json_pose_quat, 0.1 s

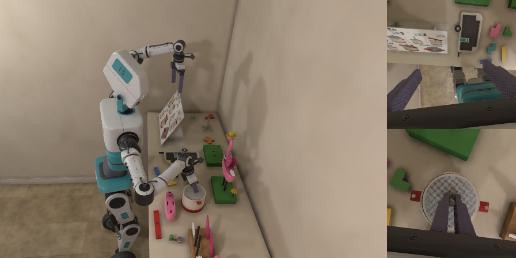R 393 -379 124, 35 0 -94, 1 -100 0, 11. L 413 152 516, 0 0 -100, 0 -100 0, 128. Base. Camera -132 -1407 1343, 34 75 -57, 93 -34 11
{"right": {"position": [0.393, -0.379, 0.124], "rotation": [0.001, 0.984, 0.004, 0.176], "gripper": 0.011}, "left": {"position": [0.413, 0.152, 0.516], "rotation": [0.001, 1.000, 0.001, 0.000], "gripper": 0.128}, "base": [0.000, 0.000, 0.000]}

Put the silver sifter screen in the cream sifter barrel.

{"right": {"position": [0.393, -0.379, 0.106], "gripper": 0.000}}
